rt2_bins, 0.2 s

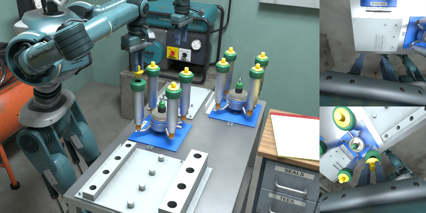R 377 -105 293, 0 1 -100, -55 -84 -1, 14. L 479 271 272, 1 -1 -100, -40 -92 0, 42. Base. Camera 650 -1209 783, -15 86 -49, 98 18 2

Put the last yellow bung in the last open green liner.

0 128 128 126 128 128 128 254 128 128 128 128 128 128 157 128 128 128
